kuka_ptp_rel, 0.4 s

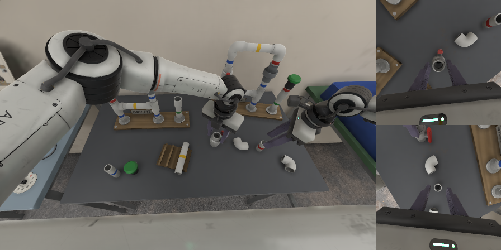R joints 98 79 -119 114 -92 56 -21, 406 -338 87, 15 21 -97, 81 -58 0, 48. L joints 93 -16 -118 65 -77 63 39, 442 -133 70, 6 -4 -100, -63 -77 0, 49. Torso joints 365. Base. Head -2 54. Camera 143 -3 574, 58 -2 -81, -4 -100 0

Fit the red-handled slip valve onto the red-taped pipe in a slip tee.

R: PTP_REL {A1 0.03, A2 -0.03, A3 0.01, A4 -0.01, A5 0.02, A6 0.05, A7 0.02}
L: PTP_REL {A1 -0.32, A2 -0.16, A3 -0.12, A4 -0.41, A5 0.10, A6 0.05, A7 -0.71}
L: GRIP(9.3)
